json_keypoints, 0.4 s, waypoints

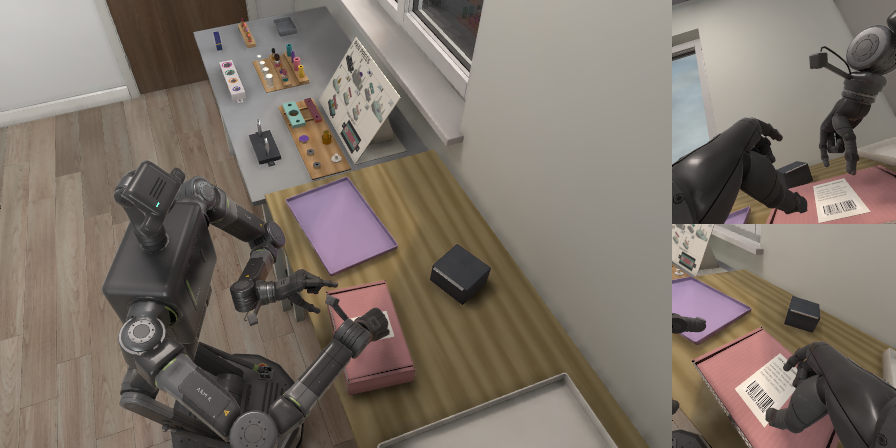R 497 -30 1034, -24 29 -93, 77 64 0, 40, tips 15 10 124, 15 86 125, 6 43 75, -10 40 66, -21 39 60. L 388 26 1080, 87 -4 -49, -48 -30 -83, 61, tips 15 5 124, 15 -99 125, 7 -44 74, -10 -41 66, -22 -39 59. Base. Camera 501 -748 2304, -6 65 -76, 100 7 -2
{"right": {"points": [525.4, -64.5, 1145.6, 473.8, -49.1, 1034.2, 519.5, -10.9, 1034.3], "thumb": [14.7, 10.0, 124.3], "index": [15.1, 85.6, 125.1], "middle": [6.3, 43.4, 74.6], "ring": [-9.8, 40.2, 66.3], "little": [-21.3, 38.7, 59.9]}, "left": {"points": [283.6, 31.4, 1138.1, 369.1, 13.9, 1046.3, 407.6, 38.3, 1113.4], "thumb": [14.7, 4.7, 124.4], "index": [15.2, -98.9, 125.1], "middle": [6.6, -43.9, 74.0], "ring": [-9.8, -40.6, 65.6], "little": [-21.5, -38.8, 59.3]}, "base": [0.0, 0.0, 0.000]}

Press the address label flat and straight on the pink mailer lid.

{"right": {"points": [550.6, -129.0, 1194.2, 498.7, -113.9, 1082.9, 544.6, -75.3, 1083.0], "thumb": [14.8, 8.9, 124.2], "index": [15.1, 84.2, 125.3], "middle": [6.3, 43.4, 74.7], "ring": [-9.9, 40.3, 66.4], "little": [-21.0, 38.7, 60.0]}, "left": {"points": [283.4, 30.2, 1155.3, 368.7, 12.7, 1063.2, 407.6, 37.2, 1130.9], "thumb": [14.8, 5.4, 124.4], "index": [15.2, -99.1, 125.2], "middle": [6.1, -44.0, 73.4], "ring": [-9.9, -40.8, 65.0], "little": [-21.3, -38.8, 59.4]}, "base": [0.0, -0.1, 0.000]}
